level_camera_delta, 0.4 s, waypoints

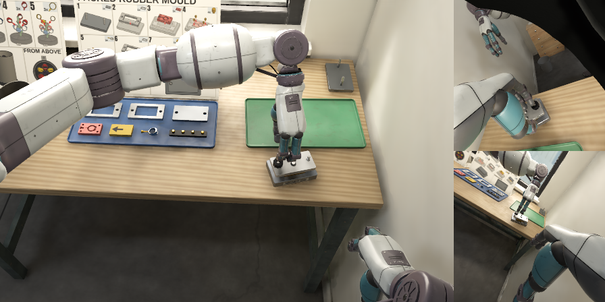R 253 740 264, 0 100 0, 10 0 100, 119, tips 21 -14 152, 30 130 154, 6 130 155. L 147 828 650, -2 100 1, -23 -2 97, 34, tips 21 -31 153, 34 -85 155, 9 -85 155. Base. Camera 916, 1 79 61, 100 -1 0

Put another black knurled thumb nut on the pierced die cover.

R500500500t500500500i500500500m500500500 L510506538500421498500t500500500i500500500m500500500 B500500500
